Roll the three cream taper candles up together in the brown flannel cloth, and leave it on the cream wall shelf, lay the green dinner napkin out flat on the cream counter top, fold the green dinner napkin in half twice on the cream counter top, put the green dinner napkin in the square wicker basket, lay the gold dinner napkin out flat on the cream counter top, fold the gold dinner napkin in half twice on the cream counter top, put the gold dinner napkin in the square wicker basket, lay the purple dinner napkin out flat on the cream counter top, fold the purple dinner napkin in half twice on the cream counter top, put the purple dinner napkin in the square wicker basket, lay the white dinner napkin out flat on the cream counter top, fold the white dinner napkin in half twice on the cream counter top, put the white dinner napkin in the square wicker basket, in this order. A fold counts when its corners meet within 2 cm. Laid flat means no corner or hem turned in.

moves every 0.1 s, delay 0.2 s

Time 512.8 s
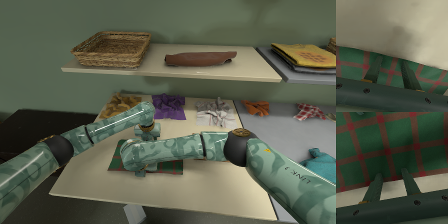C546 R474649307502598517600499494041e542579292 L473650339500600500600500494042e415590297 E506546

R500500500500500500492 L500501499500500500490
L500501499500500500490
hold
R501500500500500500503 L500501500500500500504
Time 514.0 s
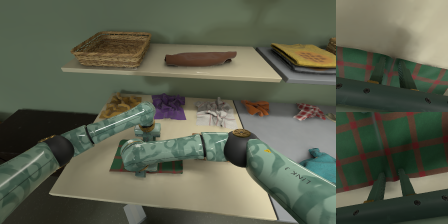C546 R474649307502598517600499494031e543579292 L473650339500600500600500494029e415590297 E506546

hold
hold
R500500500500500500503
R500500500500500500496 L500501499500500500493
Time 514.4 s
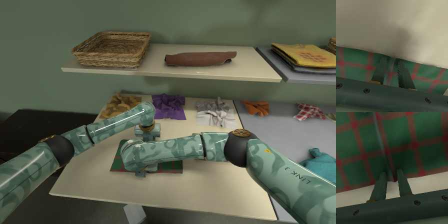C546 R474649307502598517600499494023e543579292 L473650339500600500600500494025e416590297 E506546

hold
hold
hold
R500500500500500500494 L500501499500500500495
hold
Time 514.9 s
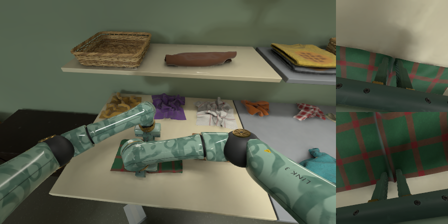C546 R474649307502598517600499494019e543579292 L473650339500600500600500494018e416590297 E506546

hold
R500500499500500500496 L499501500500500500496
hold
R500500500
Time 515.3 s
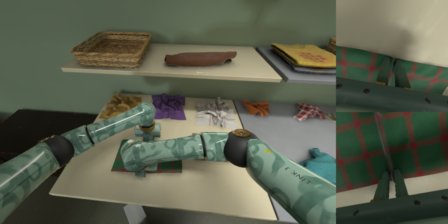C546 R474649307502598517600499494008e543579292 L474650339500600500600500494009e416590297 E506546

R500500500500500500495 L500501499500500500495
hold
hold
hold
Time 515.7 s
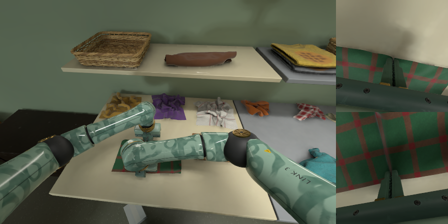C546 R474649307502598517600499494003e543579292 L473650339500600501600500494002e415590297 E506546

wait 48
R500497500 L500497500
R500492500 L499493500
R500486500 L499487500
R500483499500499500500 L500482500
R500481499 L500480499
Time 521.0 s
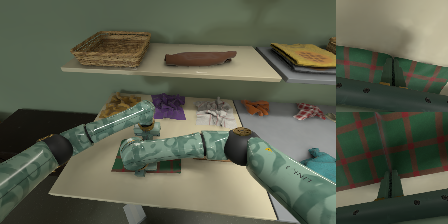C546 R474647307502598517600500494002e543578292 L473648339500600500600500494002e415589297 E506546

R501480499500499500500 L500480499499499500500
R501481499500497500500 L499480499499496500500
R502481500500493500500 L497480499500493500500
R504480500500491500500 L495479497500491500500
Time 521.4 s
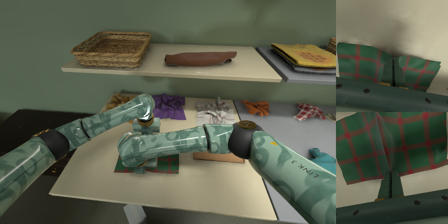C546 R474638307501598518600500496002e544574295 L473640339500600500600500495002e413586299 E506546

R505479499500489500500e509492504 L493479496500489500500
R506479500500488500500 L492479496500488500500
R507479500500487499500 L491478495499487500500
R507479500500487499500 L489479495499487500500
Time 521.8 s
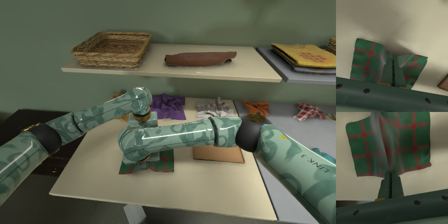C546 R475630307498598518599500510002e547570297 L471631338500600501599500510002e410581301 E506546

R507479500500487500500 L489480495500487500500
R507481500499486500500 L490481495500486500500
R507483500500486500500 L490483496499486500500
R506487500500486500500 L491486498499486500500e492491500
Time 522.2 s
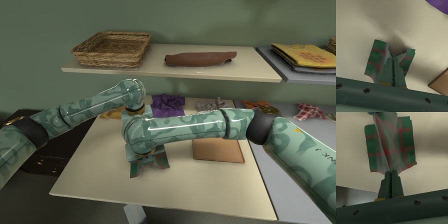C546 R478621307494598517595500530002e553565299 L466622336500600501595499530002e404575302 E506546

R506489501500486499500 L492489499499486500500
R505491503501486498500 L493491500501486500500
R504492506502486498500 L494492501502486499500
R505493509502486498500 L494493502503486498500
